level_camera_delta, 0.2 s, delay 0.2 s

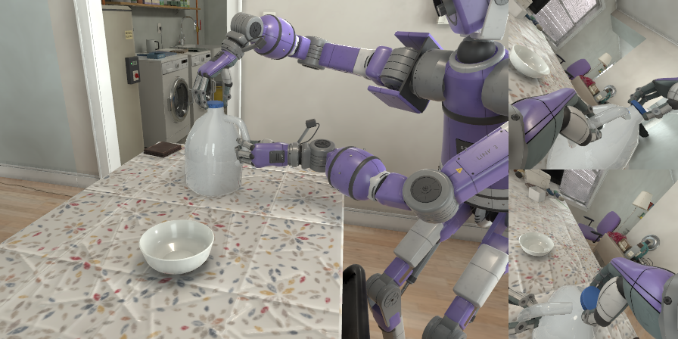R -102 219 1004, 0 100 0, -87 0 -50, 43, tips 15 19 124, 21 77 125, 4 77 125, -12 71 122. L -27 323 965, -71 5 71, 71 0 71, 0, tips 16 -38 124, 25 -49 125, 4 -50 123, -13 -51 123. Camera 481, 1 38 92, 100 -3 0

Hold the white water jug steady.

R500492498500500500484t501512498i500491499m500496499r500500500 L500500500500500500500t501496499i497504499m500500500r501501500
